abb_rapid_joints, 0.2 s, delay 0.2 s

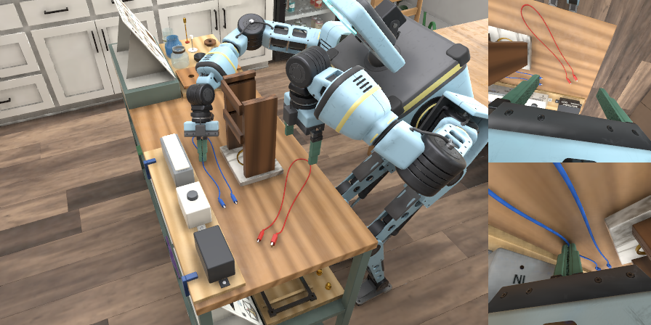R joints -44 143 59 81 126 -43 -42, 642 -175 15, 20 49 -85, -93 38 0, 2. L joints 148 35 -81 95 -66 110 -114, 480 170 281, 0 0 -100, 0 100 0, 110. Torso joints 314. Base. Camera 880 822 906, -27 -69 -67, -93 38 -2
T_ROB_R: MoveAbsJ [-44.1,142.5,59.3,81.3,126.2,-43.2,-41.9], vmax, fine, tool0;
T_ROB_R: g_MoveTo 1.9;
T_ROB_L: MoveAbsJ [147.9,35.0,-81.1,95.3,-66.4,110.1,-113.8], vmax, fine, tool0;
T_ROB_L: g_MoveTo 110.0;
Set_torso [313.6];
Set_base [0.0,0.0,0.0];

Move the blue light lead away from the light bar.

T_ROB_R: MoveAbsJ [-43.3,142.5,59.5,81.6,126.4,-44.0,-41.5], vmax, fine, tool0;
T_ROB_R: g_MoveTo 0.3;
